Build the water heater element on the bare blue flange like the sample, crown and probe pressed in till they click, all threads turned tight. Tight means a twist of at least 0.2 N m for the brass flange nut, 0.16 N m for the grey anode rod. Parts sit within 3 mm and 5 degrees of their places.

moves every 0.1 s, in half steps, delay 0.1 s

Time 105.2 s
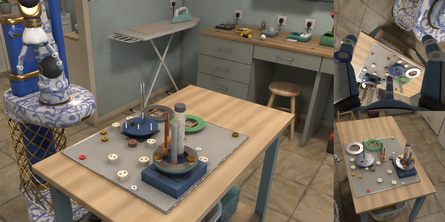C526 R380596537501600499559500581142t500418647i571541647m429541647e352537614

hold
Rt500506500i495497500m505497500
R503502500500502500500t500512500i490494500m510494500
R504504501t500511500i490494500m510494500
R506506502500504500500t500509499i491495499m509495499
R507506501500504500500t500506500i491495500m509495500
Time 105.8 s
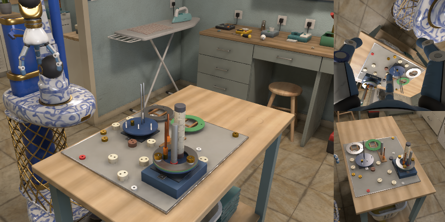C526 R380597538501600499560500580123t500430647i560535647m440535647e352537614

R507504501500504500500t500505500i490495500m510495500
R509506502500504500500t500506500i490494500m510494500
R509508502500506500500t500507500i490494500m510494500
R510508501500506500500t500508500i490494500m510494500
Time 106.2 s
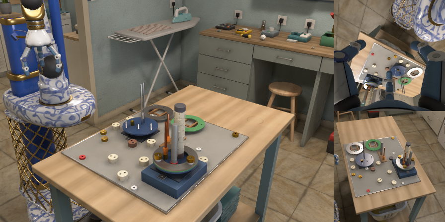C526 R382598538500600499563500578098t500439647i547527647m453527647e353537614

R511508502500506500500t500508500i490494500m510494500
R513508503500506500500t500508500i490494500m510494500
R511510502500506500500t500508500i490494500m510494500
R511510502500506500500t500508500i490494500m510494500
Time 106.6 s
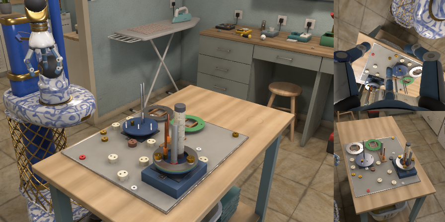C526 R385600539500600499566500575073t500449647i536521647m464521647e353537614

R514512502500508500500t500511500i495497500m505497500
R516512503500508500500t500512500i496498500m504498500
R516512503499508501500t500512500
R513512503497508500500t500504499i492495498m508495498
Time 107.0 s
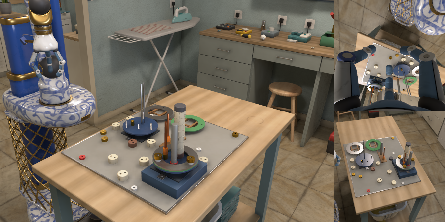C526 R388603539500600499571501571054t500463647i530517647m470517647e354537614

R513512503499508499500t500515495i478487491m522487491
R513512503500508500500t500503499i498499499m502499499
R514512502500508500500t500500501i507504502m493504502
R514510502500508500500
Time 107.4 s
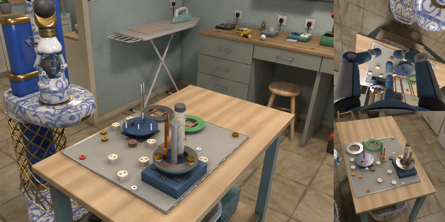C526 R391606540500600499575501566038t500469645i522513645m478513645e354537613

R513510503500506500500
R511510502500506500500
R511508502500506500500
R511508502500506500500
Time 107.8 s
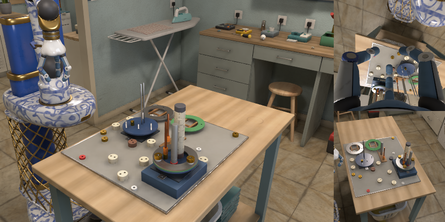C526 R394608540499600499578501562049t500467646i528516646m472516646e355537612

R509508502500506500500
R507506501
R507506501499504499500
R507506501499504499500
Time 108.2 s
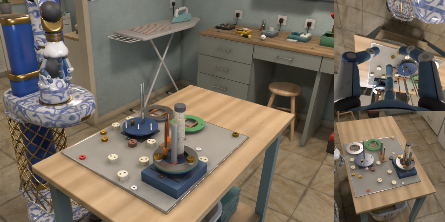C526 R395609541499600499580501560050t500467646i528516646m472516646e356537612

R507504501500504500500
R507504501
R504504501500502500500
R501502501
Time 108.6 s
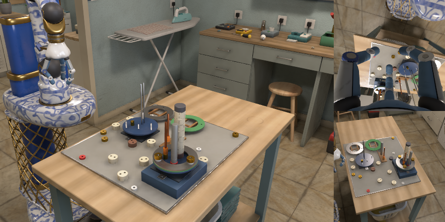C526 R397611541500600498582501558050t500467646i528516646m472516646e356537612

hold
hold
B501501500
B504506500
B509514499
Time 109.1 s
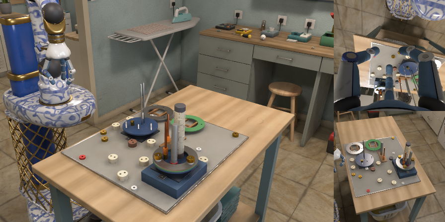C526 R398611541500600498582501557050t500467646i528516646m472516646e358537612

B515523498
B522532498
B527540498
B531546497
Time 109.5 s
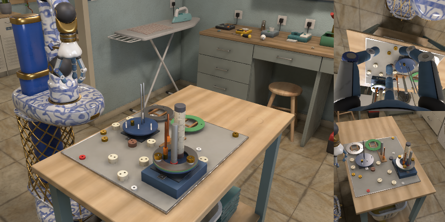C526 R412611546500600498582501557050t500467646i528516646m472516646e372537618

B534550496
B536554496
B536555497
B536554497
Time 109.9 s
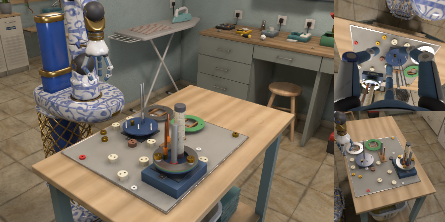C526 R438611556500600498583501556050t500467646i528516646m472516646e398537627

B535552497
B532547497
B528541497
B524535498
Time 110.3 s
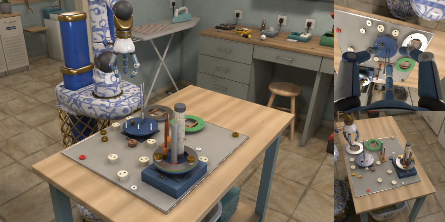C526 R461611563500600498583501555050t500467646i528516646m472516646e422537635

B518528498
B512519499
B506509499
hold
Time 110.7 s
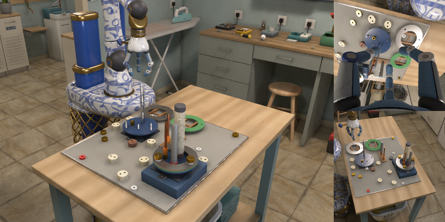C526 R471611567499600498584502555050t500467646i528516646m472516646e432537638

hold
hold
hold
hold
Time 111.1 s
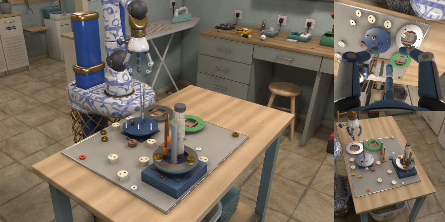C526 R470611566500600498584501555050t500467646i528516646m472516646e432537638

R517520496500514500500
R536542488500530500500
R555560481499546502500
R565572479499556502500
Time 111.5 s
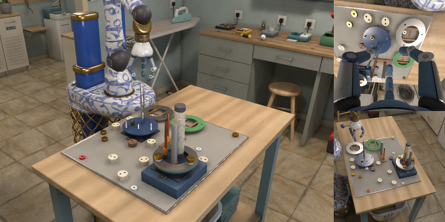C526 R477619564499600499593502536050t500467646i528516646m471516646e438537633

R570578478497560500500
R572580479497560500500
R573582478496560499500
R572580477494560501500
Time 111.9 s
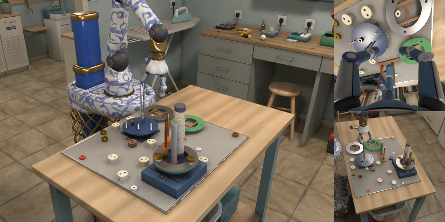C526 R491634560497600499600503498050t500467646i528516646m471516647e448538624

R570580478494562501500
R569578480496558499500
R558564483496548499500
R543546486497536497500
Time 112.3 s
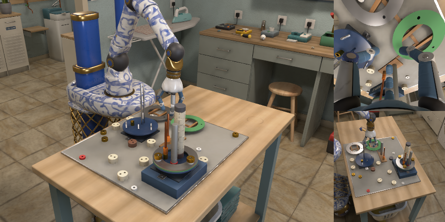C526 R505651556495600498589504455050t500467646i528516646m471516647e465545613

R522524492497520497500
R507508498
hold
hold
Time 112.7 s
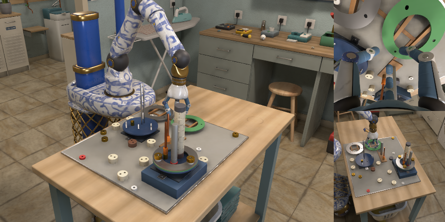C526 R510656554495600497583502444050t500467646i529516646m471516647e471548610

R499530502
R499558504
R500556503
R499540502
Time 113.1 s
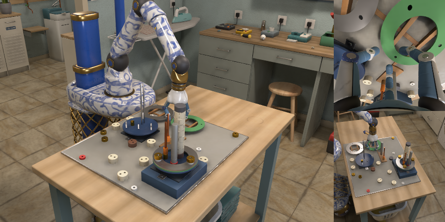C526 R510664555495600497583503444050t500467646i529516646m471516647e473550608

R498520499500500500500
hold
R500498500
hold
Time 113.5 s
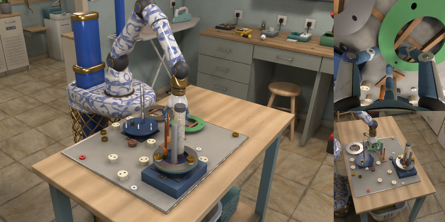C526 R509668555495600498583503444050t500467646i529516646m471516647e475552606

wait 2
R500502500
R500504500
R500506500
R500506500
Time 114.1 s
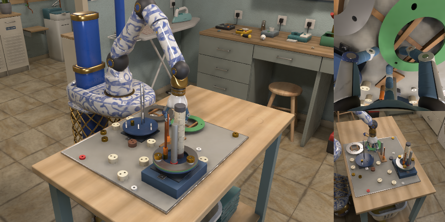C526 R510668555495600497583503444050t500467646i529516646m471516647e476552606

R500506500
R500500500
hold
hold
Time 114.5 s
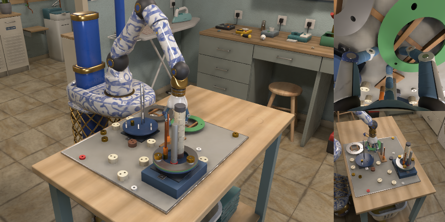C526 R510669555495600497583502444050t500467646i528516646m471516647e476552605

hold
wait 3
R497496500t500502500i498499500m502499500
R497492500t500508500i493496500m507496500
Rt500511500i490494500m510494500
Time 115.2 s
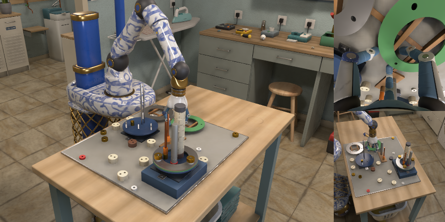C526 R509668555495600498583503444048t500468646i528516646m472516647e475552606

Rt500511500i490494500m510494500
Rt500501499i497499498m503499498
Rt500502498i493496496m506498497
Rt500504497i490494495m507498496
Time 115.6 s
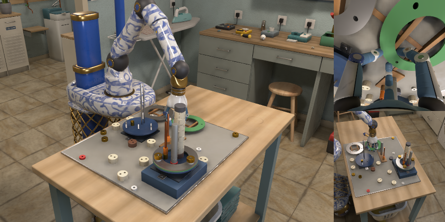C526 R509668555495600498583503444035t500475647i523514647m478511647e475552606

Ri491494496
R498494499m507499497
R498474499m506500498
R498448499503500500500
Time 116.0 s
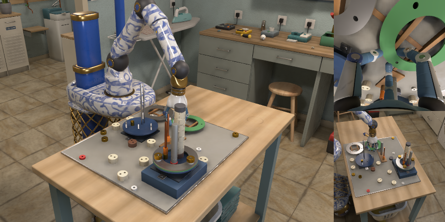C526 R509667555495600498583503444033t500476645i523513646m479510645e474551607

R495420496503490500500
R491402489503478500500
R484396482504458501500
R478400474506442502500
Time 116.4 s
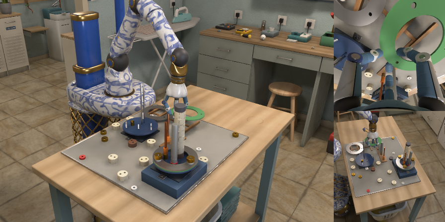C526 R508651554496600498587503451033t500476645i523513646m479511645e468547610

R474406468507432501500i491494496m506501499
R471410466507426501500
R471412463507426501500
R470416462508426499500
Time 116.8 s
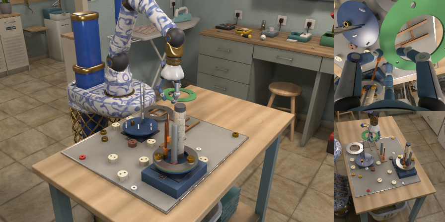C526 R502628546495600500600505506033t500476645i524513646m480512646e460544610

R460430461511424499500
R448448459514424499500
R438466459517424498500
R431482461517426496500
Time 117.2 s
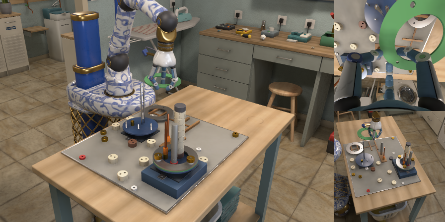C526 R492614538495600506581501559033t500476645i524513646m480512646e457545604

R440488468512436495500
R454492477505452497500
R476496488501474498500
hold
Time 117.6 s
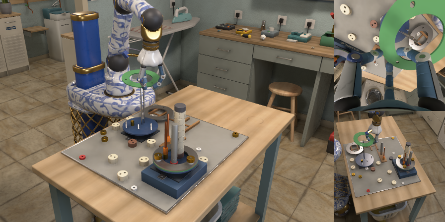C526 R481612532494599511551494586033t500476645i524513646m480512646e454546601

hold
hold
R502526501500502500500t501503499i489495496m504501499
R503556500499504502500
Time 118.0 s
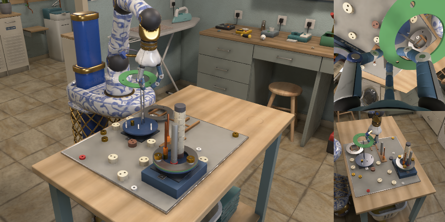C526 R480611532494599511548494587033t500476645i524513646m480512646e454546600

R503578500500504503500
R503588500499504502500
R501592498t501502499i489493495
R500590500
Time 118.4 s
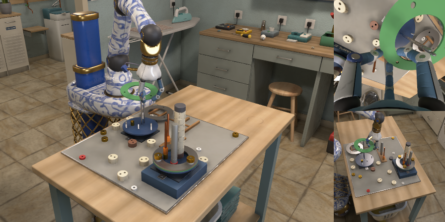C526 R481627531493599511551494586034t500476645i524513646m480512646e455548598

R500586500
R500576500500502500500
R500556500
R500536500
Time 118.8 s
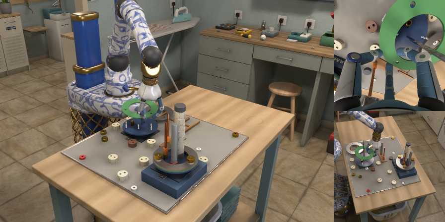C526 R481648531493599511552494585034t500476645i524513646m480512646e457552593

R500516500
hold
hold
hold
hold
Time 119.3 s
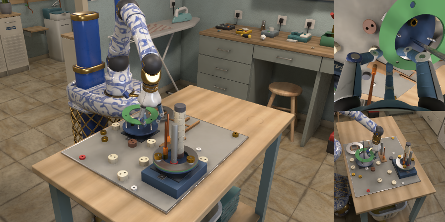C526 R481651531493599510552495585034t500476645i524513646m480512646e458552592

R500502503
R499506504500498500500
R499508504
R497508503
R499510502501500498500
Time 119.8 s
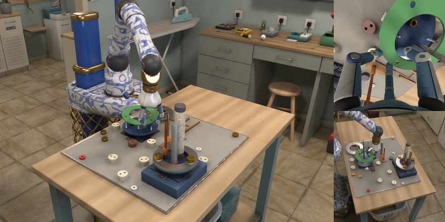C526 R481652532493599510551495586034t500476645i524513646m480512646e458552592

R500510500
R500510500
R500508500
R500508500
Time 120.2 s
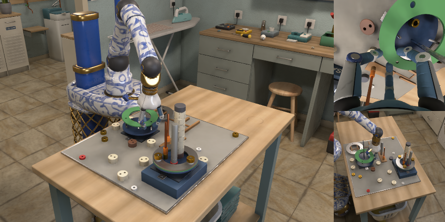C526 R481654532494599511551494586034t500476645i524513646m480512646e458553591

R500510500
R500510500
R500508500
R500508500
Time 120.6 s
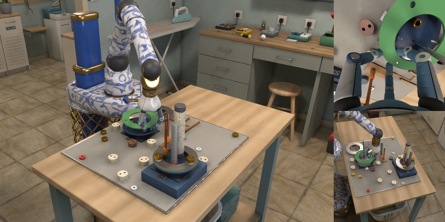C526 R481657532494599511551494586034t500476645i524513646m480512646e458553590

R500510500
R500510500
R500508500
R500508500
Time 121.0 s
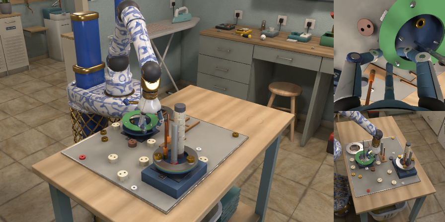C526 R481659532494599511551494586034t500476645i524513646m480512646e458554589

R500510500
R500510500
R499508502
R499504502
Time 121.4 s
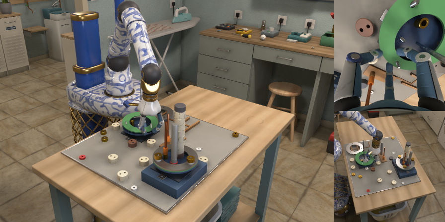C526 R481661532494599511551494586034t500476645i524513646m479512646e459555589

R500498500i490495496
hold
hold
R500500500
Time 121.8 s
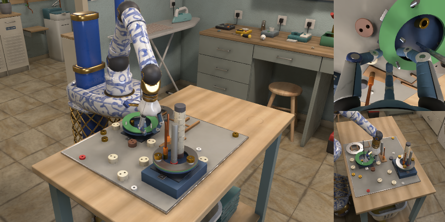C526 R481661532494599511551494586034t500476645i523513646m479512646e459555589

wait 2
R500498500t500502500i492496497m504501499
R500494500t500501500i497499499m501500500
R501476498t500499500i501500500m499500500
R505454497t500498500i501500500m499501500
